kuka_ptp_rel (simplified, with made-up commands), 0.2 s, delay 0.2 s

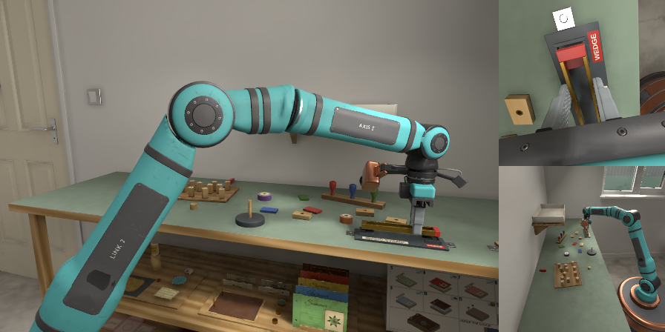R joints 61 28 74 0 77 -146, 480 -762 842, 0 0 -100, -100 10 0, 31. Base. Camera -366 -519 1163, 95 22 -20, 23 -97 -1

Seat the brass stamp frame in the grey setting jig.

PTP_REL {A1 -0.02, A2 0.66, A3 -0.47, A4 0.45, A5 0.94, A6 -0.07}
GRIP(0.8)
